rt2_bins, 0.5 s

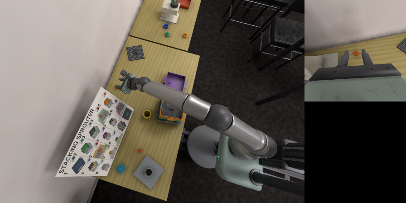R 861 -134 120, 75 -10 -65, -13 -99 0, 40. Base. Camera 596 154 906, 5 -29 -96, -96 -29 4

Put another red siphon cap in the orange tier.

0 152 125 85 128 128 124 163 128 128 128
